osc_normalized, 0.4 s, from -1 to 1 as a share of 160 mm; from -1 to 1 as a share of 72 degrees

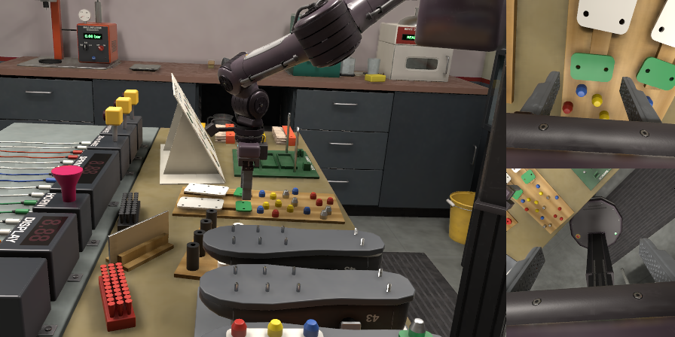R 376 23 590, 0 0 -100, 0 -100 0, 110. L 405 363 63, 0 1 -100, 63 -78 -1, 69. Base. Camera -238 1269 487, 54 -78 -32, -81 -58 5

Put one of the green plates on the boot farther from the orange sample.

[0.000, 0.000, 0.000, 0.000, 0.000, 0.000, -1.00, 0.021, 0.008, -0.123, 0.000, 0.000, 0.000, -0.26, 0.000, 0.000, 0.000]
